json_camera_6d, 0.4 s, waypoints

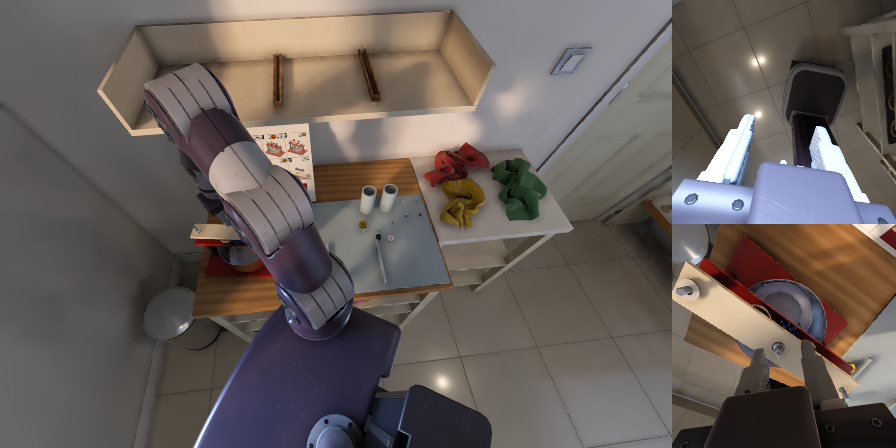R -300 -22 798, -1 53 85, 69 -61 38, 36. L -393 465 423, 0 53 85, 40 -78 48, 60. Base. Head -67 58. Camera 897, 0 -53 -85
{"right": {"position": [-0.300, -0.022, 0.798], "rotation": [-0.721, -0.592, 0.360, 0.693, -0.611, 0.382], "gripper": 0.036}, "left": {"position": [-0.393, 0.465, 0.423], "rotation": [-0.917, -0.337, 0.212, 0.399, -0.779, 0.484], "gripper": 0.060}, "base": [0.000, 0.000, 0.000], "head": [-1.161, 1.013]}

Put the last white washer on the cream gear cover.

{"right": {"position": [-0.149, -0.035, 0.806], "rotation": [-0.527, -0.722, 0.449, 0.850, -0.448, 0.276], "gripper": 0.036}, "left": {"position": [-0.393, 0.465, 0.422], "rotation": [-0.917, -0.338, 0.212, 0.399, -0.779, 0.485], "gripper": 0.060}, "base": [0.000, 0.000, 0.000], "head": [-1.159, 1.012]}
